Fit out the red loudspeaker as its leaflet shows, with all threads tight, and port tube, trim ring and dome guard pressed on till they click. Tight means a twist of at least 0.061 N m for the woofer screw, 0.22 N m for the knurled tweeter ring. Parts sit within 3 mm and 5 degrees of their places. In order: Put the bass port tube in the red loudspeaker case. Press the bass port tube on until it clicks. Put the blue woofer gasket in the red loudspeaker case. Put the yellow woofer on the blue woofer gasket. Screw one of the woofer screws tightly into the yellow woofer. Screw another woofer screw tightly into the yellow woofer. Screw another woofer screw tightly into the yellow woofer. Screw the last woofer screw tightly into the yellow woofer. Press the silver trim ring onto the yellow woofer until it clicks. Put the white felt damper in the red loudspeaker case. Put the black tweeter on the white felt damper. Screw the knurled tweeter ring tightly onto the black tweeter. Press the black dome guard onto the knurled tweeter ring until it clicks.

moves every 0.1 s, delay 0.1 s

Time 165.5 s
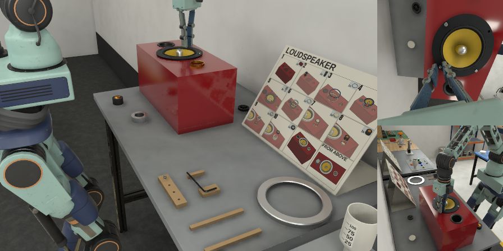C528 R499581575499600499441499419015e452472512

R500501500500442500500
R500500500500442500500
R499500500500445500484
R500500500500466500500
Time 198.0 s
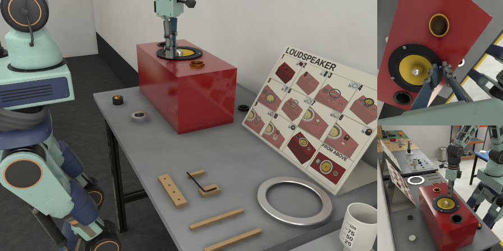C528 R485581538499600500476499403015e438455491

R500500500500466500500
hold
R500499500500498500500
R500499500500504500500
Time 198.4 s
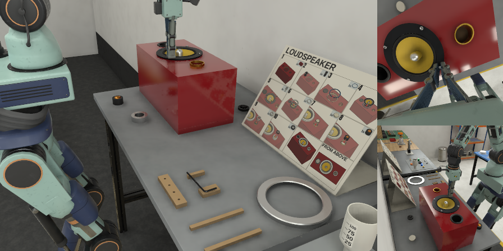C528 R485581538500600499528499404007e440456488

R500499500500525500500
R500499500500546500500e491497510
R500499500500556500500
R500499500500558499500
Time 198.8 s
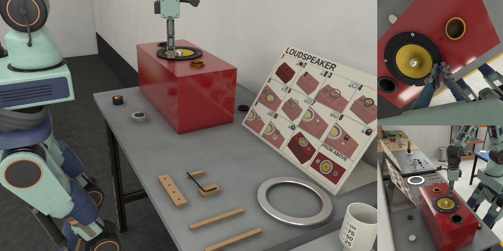C528 R485581538499600500493499400007e438455490

R500499500500558499500
R500499500500559500500
R500499500500558500500
R500499500500557500500
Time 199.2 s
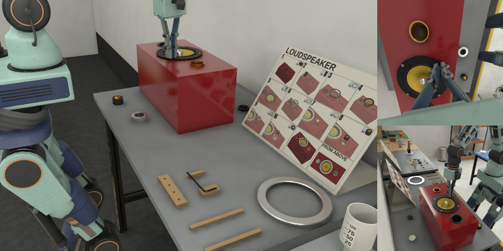C528 R485581538499600500419499442007e435455494

R500499500500558500500
R500499500500558500500
R500499500500558500500
R500499500500558500500
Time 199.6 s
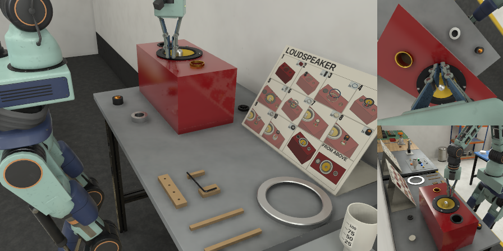C528 R485581538499600500403499525007e432454498

R500499500500558499500
R500499500500558499500
R500499500500559500500
R500499500500559500500
